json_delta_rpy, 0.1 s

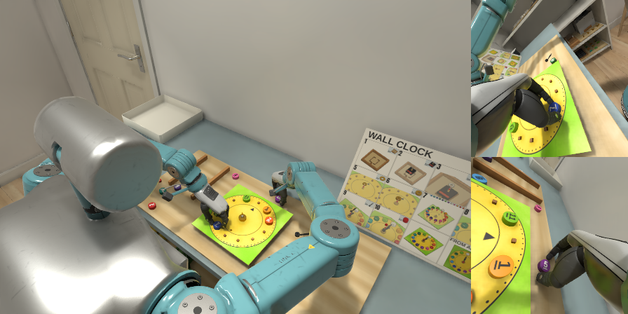R 633 -41 28, 0 0 -100, 58 82 0, 21, tips 15 22 124, 15 72 126, 6 43 74. L 403 35 55, 1 0 -100, -26 96 0, 10, tips 15 -30 124, 16 -65 125, 6 -45 64. Base. Camera -8 -421 801, 58 52 -62, 64 -77 -4

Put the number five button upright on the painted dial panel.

{"right": {"grip": 0.09}, "left": {"grip": 0.10, "thumb": {"thumb_x": -0.5, "thumb_y": 4.1, "thumb_z": 1.0}, "index": {"index_x": -0.5, "index_y": -4.1, "index_z": 1.0}}}
